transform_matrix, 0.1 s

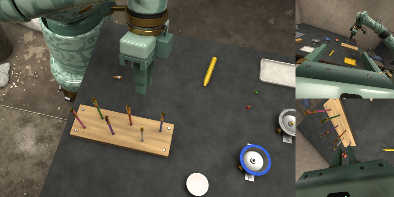R 670 -102 164, 31 -29 -91, -43 81 -40, 18. L 455 259 240, 67 -74 -10, -74 -67 6, 110. Camera 861 -238 627, -32 24 -92, 60 80 0
right matrix: -0.846 -0.434 0.311 0.670 -0.518 0.806 -0.285 -0.102 -0.127 -0.402 -0.907 0.164; gripper: 0.018
left matrix: 0.114 -0.736 0.667 0.455 -0.031 -0.674 -0.738 0.259 0.993 0.063 -0.100 0.240; gripper: 0.110

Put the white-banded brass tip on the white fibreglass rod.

right matrix: -0.567 -0.774 0.283 0.651 -0.823 0.518 -0.234 -0.103 0.034 -0.365 -0.930 0.155
left matrix: 0.113 -0.736 0.668 0.455 -0.032 -0.674 -0.738 0.259 0.993 0.063 -0.100 0.241
